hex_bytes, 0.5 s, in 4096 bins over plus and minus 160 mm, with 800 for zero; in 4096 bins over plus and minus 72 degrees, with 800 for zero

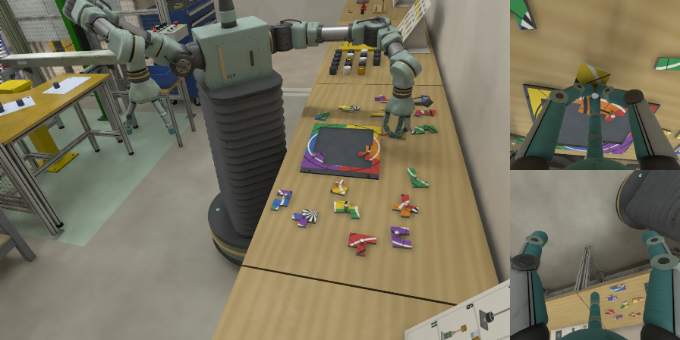R -375 497 962, 0 100 0, 94 0 35, 142, tips 0 -82 147, 71 41 147, -71 41 147. L 434 686 1067, 1 100 0, 40 -1 -92, 7, tips 0 11 146, 10 -5 146, -10 -6 146. Base. Camera 1578, -7 60 80, 99 11 0

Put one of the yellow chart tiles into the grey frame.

8008008008008008000008008008008008008008008008007C75178207FE802202FFF80080080080080080080280D7F4800800800
